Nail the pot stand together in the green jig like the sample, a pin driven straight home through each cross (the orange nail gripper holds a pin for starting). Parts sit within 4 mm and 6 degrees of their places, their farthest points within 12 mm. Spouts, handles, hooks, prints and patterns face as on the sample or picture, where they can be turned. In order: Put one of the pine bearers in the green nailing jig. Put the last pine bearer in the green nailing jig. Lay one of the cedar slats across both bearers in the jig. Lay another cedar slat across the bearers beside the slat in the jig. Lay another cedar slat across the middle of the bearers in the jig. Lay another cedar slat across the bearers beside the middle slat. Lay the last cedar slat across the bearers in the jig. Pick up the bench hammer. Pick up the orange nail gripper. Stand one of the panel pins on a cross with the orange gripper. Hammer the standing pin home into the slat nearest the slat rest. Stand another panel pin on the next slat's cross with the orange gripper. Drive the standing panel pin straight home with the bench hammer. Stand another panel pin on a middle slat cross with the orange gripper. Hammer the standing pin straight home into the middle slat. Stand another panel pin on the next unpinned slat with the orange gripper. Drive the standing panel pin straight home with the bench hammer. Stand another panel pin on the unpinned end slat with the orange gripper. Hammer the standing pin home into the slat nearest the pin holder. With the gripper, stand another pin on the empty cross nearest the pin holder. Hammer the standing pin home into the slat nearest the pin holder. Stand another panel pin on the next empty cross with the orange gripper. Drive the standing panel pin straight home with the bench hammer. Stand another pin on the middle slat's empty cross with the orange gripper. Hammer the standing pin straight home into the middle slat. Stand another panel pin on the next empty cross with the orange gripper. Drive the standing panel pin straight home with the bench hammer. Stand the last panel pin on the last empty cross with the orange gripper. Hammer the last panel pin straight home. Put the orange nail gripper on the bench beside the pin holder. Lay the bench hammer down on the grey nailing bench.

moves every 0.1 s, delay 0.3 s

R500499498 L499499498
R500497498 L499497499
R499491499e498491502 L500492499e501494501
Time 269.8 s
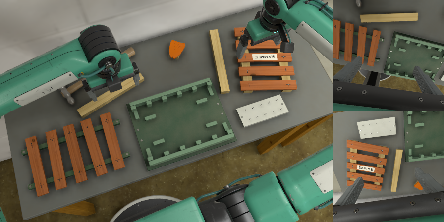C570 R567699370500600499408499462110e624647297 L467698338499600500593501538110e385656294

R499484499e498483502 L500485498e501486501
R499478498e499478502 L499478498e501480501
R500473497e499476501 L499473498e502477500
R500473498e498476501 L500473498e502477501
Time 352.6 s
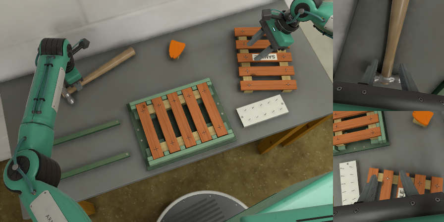C570 R572729385453587484468500595048e670673335 L422756371500600500559500419045e424686278

L500501498
hold
L500499498500500500460
L500499499500500500460
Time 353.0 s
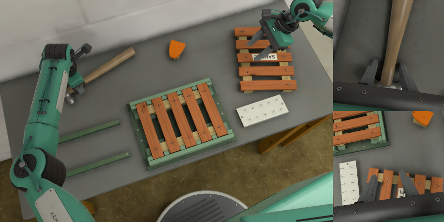C570 R571728385453587484468500595048e670673335 L422762371500600500559500419045e426688279

L500499499500500500460
hold
hold
hold
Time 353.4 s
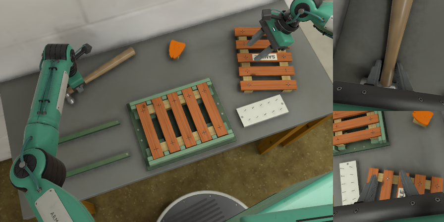C570 R571728385453587484468500595048e670673335 L422763371500600500559500419024e426688279

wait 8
L501487496
L502474493
L502460491
L504454489501499500500
L510460483500495500500
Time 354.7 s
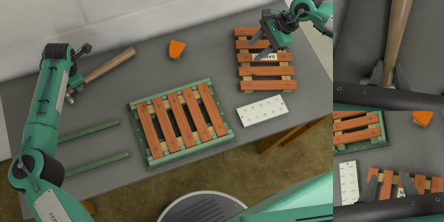C570 R571729385453587484468500595048e670673335 L422760370500600500559500419023e425688279

L516471476500489500500
L521484473500485500500e485499482
L523493471500482500500e487502482
L525498471499481500500e491506484
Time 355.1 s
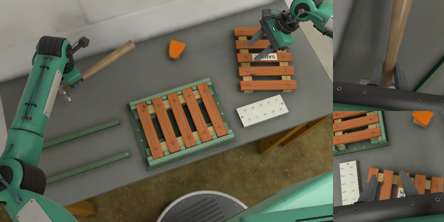C570 R572728385453587484468500595048e670673334 L426744365499600500563500422023e416682272

L524498473499481499500e493507486
L523497475500481499500
L522498477500481500500
L522499478500481500500
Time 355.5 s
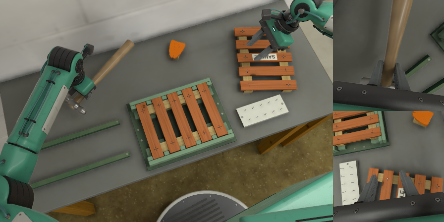C570 R571728385453587484468500595048e670672335 L435742353499600500581500442023e410683264

L522498481500481500500
L521498484499481500500
L520498486499481500500
L518498489500482500500
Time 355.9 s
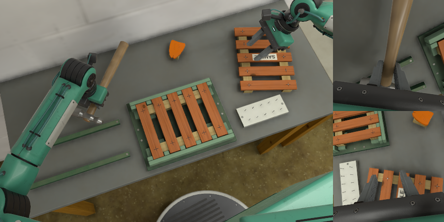C570 R571729385453587484468500595048e670672335 L445742344500600500594500467023e407687258

L518498490500482500500
L517497493500482500500
L516497495500481500500e505504505
L516498498500481500500e506504507
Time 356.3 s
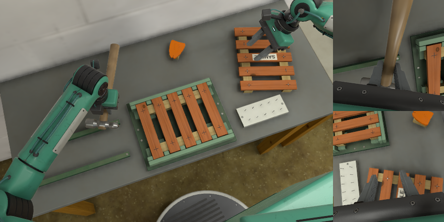C570 R571729385453587484468500595048e669673335 L453742339500600500600500495023e408690257

L514498500500482500500e508505508
L514498502500482500500e509506509
L513498504500482500500e510505511
L512498506499481500500e511505512
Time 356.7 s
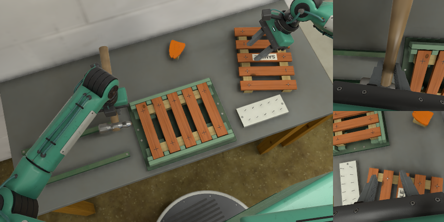C570 R571729385453587484468500595048e669673335 L460742338500600499597500523023e410692258

L511497508500482500500e512506512
L511498510500482500500e512505513
L511498513500481500500e513504514
L509498516500481500500e515502516
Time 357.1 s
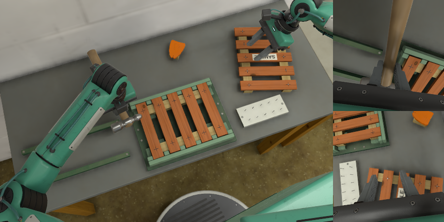C570 R571728385453587484468500595048e669672335 L466742340501600499587500549023e414695262

L509498517500482500500e515502516
L508498519500482500500e516501517
L506497522500482500500
L506497525500481500500
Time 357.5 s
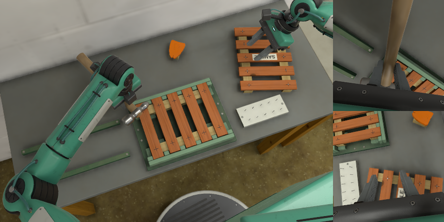C570 R571728385453587484468500595048e669672335 L470742347501600499570500572023e419697267

L506498526500481501500
L505497528500481501500
L504497530501482500500
L503497531501482500500
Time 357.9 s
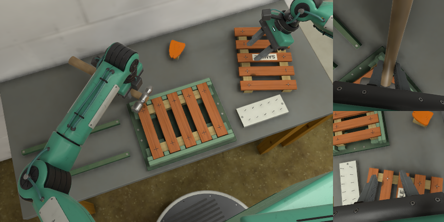C570 R571729385453587484468500595048e669672335 L473742357501600499547501588023e427697275

L504498531501481500500
L505497528500481500500
L507497524500482500500
L508497517501482500500
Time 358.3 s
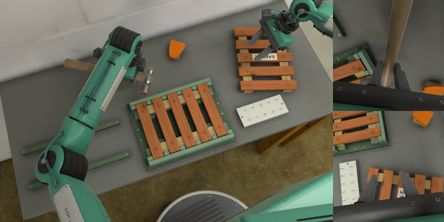C570 R571729385453587484468500595048e669672335 L475742371501600499521501598023e437696284

L510497511501482500500
L512498505500482500500e515496509
L513502503500483500500e514498507
L509514501500487500500e513504504
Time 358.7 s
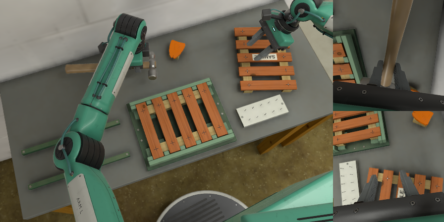C570 R572729385453587484468500595048e669672335 L478742381502600499492501600023e447693291

L506525500500492500500
L502528498
L500523498
L500511498
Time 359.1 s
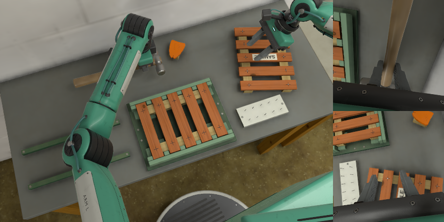C570 R572729385453587484468500595048e669672335 L483746382502600499470501595023e452693293

hold
L500497498
hold
hold
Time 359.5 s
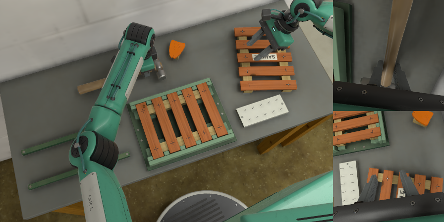C570 R571729385453587484468500595048e669672335 L483755382501600500469501595023e455697293

hold
L499506500500499500500
L499515501500498500500
L499516500
L499511499
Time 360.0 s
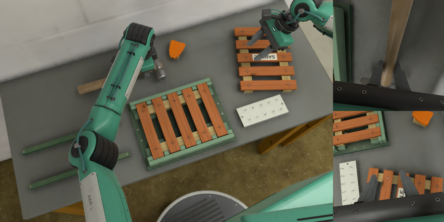C570 R571729385453587484468500595048e669672335 L483756383501600500469501595023e455698293

L500504499
L500501498501499500521
L500500498
L500500498500500500500
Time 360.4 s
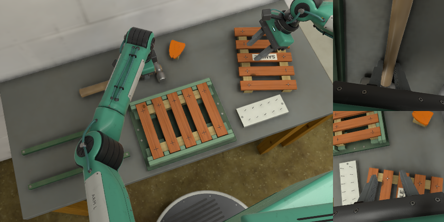C570 R571729385453587484468500595048e669672335 L483762383501600499467501594023e458699293

hold
hold
hold
L499497498
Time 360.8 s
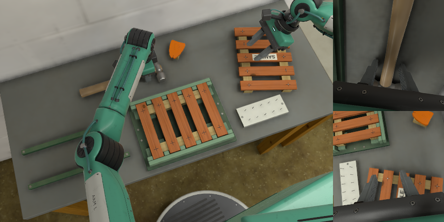C570 R571729385453587484468500595048e669673335 L483763383501600500467501594044e458699293

L499488498
R498499499 L499477499500500499508
R488501498 L497466498501500498500e488488502
R476504497 L492461496502500496500
R462507496 L482467493503500491500
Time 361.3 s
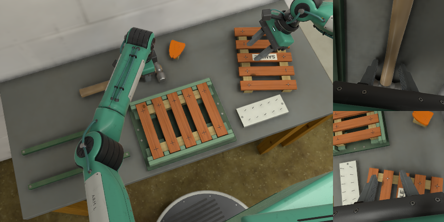C570 R571729385453587484468500595048e669673335 L483761383501600500467501594044e458699293

R453509496 L474478490504500486500
R448509495e464515523 L470485488506500483500
R447509495 L470485488506500483500
R448509495 L471484488506500483500
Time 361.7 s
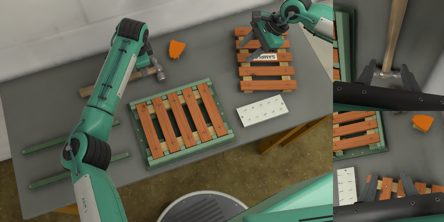C570 R562731385453587484468500595048e664676339 L480747382508600502467500594052e449696290

R448510496 L471484488506500483500
R449510496 L471484488506500483500
R448510496 L471484488506500484500
R447510495 L470484487506500483500e484503484
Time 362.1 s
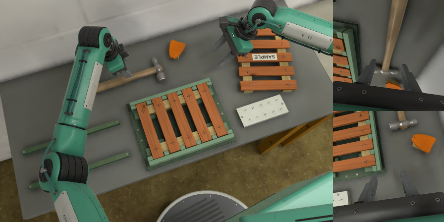C570 R540735383453587483467501595048e648683348 L467740378532594511467501594052e435701280

R448510495 L470484487506501483500e485500485
R448510496 L469483487506500483500e488501487
R448510496500500501500 L470483488506500483500
R448510495 L470482488506500484500
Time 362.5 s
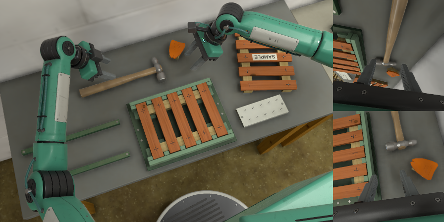C570 R518740382453587483467501595048e630689354 L454734373554582518468500595052e427704270

R449509495 L471482488505500484500
R450509496 L476485489504500486500
R453509496 L482489492504500489500
R464507497 L491494496
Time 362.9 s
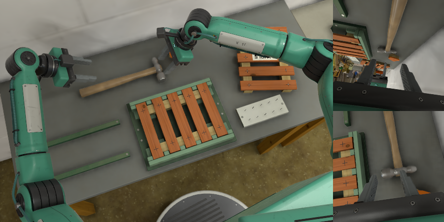C570 R495745380453587483467501594048e609693357 L441727368572564525468500595052e422705264

R475504498 L498497498
R488501499
hold
hold
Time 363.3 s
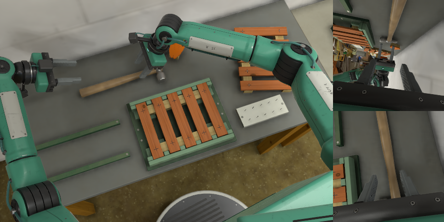C570 R475749379453587483467501594048e589695356 L432722365582551527468500595052e421704263

hold
R501499499
hold
hold
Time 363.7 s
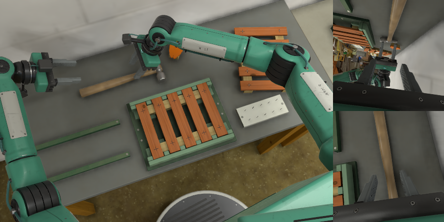C570 R472749379453587483467500594048e586695355 L432722365581551527468500595052e421704263

R502499500 L502498499
hold
L502499499
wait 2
R498508498500499500500 L504499501
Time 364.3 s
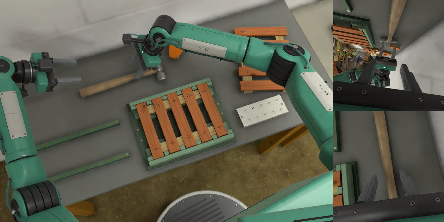C570 R472750379453587484467500595048e586695355 L433722365581551527468500595052e421704263

R495517496 L507499502
R493522495500499500500 L506500501500499500500
R493520495
R493518495
R493514496 L501498499
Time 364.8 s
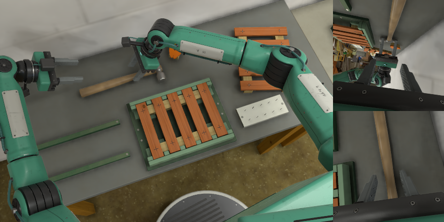C570 R471754378453587483466500594048e584696354 L434722366581551527468500595052e421705263

R496508497 L502498499
R499503498
hold
hold
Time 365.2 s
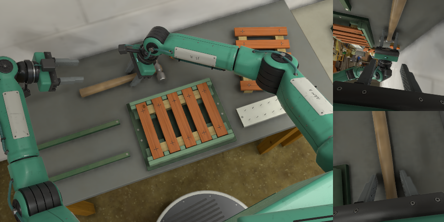C570 R467762377453587483466500594048e580700352 L434722366581551528467500594052e421705263

R501499499500500500460
R501499499500500500460
R501498499500500500460
hold
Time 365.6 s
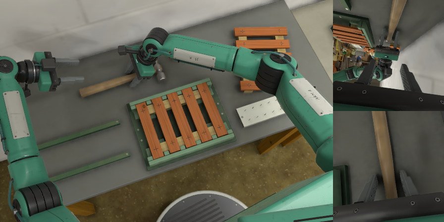C570 R467762377453587483466500594048e579700351 L435722366581551528467500594052e421705263

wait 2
R501497500
R502489500
R503479500
R506470501
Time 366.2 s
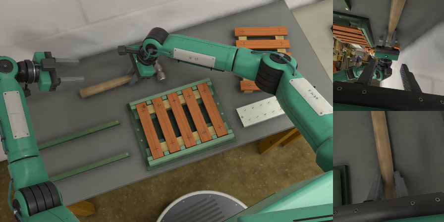C570 R467762377453587483466500594025e579700351 L435722366581551528467500594052e421705263

R508467502
R509471503
R509478502
R506487501
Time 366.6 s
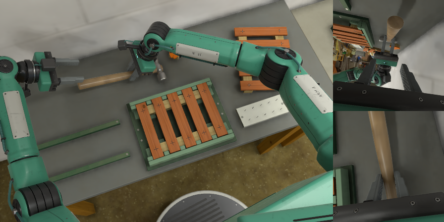C570 R469754377453587483466500594025e581697353 L435722366581551528467500594052e421705263

hold
hold
hold
L510503501
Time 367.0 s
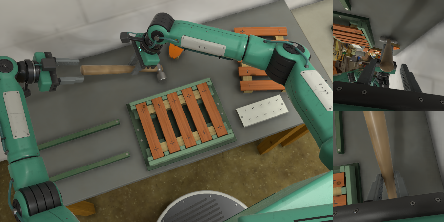C570 R471746378453587483466500594025e585693356 L435722366581551528467500594052e421705263

L519507503500499501500
L524511505500498502500
L524512506
L524514507
L523513507
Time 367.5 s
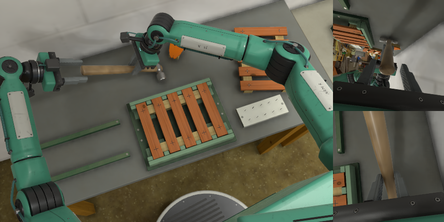C570 R471746378453587483466500594025e585693356 L438724367581552528467500594052e423707262

L521512506
L517509505
L510505502
L505501500
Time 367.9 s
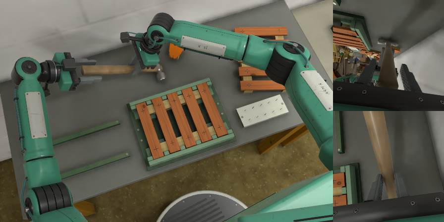C570 R471746378453587483466500594025e585693356 L448730370580552529466500594052e427711263

hold
L502499500500500500460
L502499500500500500460
L502499499500500500460
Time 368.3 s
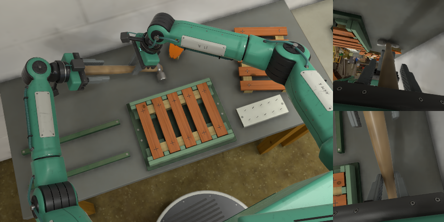C570 R471746378453587483466500594025e585693356 L452733372580552530465500594052e429713264

L502499499500500500468
hold
hold
hold
hold
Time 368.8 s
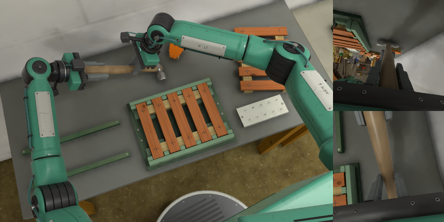C570 R471747378453587483466500594025e585693356 L452733372580552530465500594031e429713264

R500499499500500500526
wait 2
L502499499
R504494500
R509485502
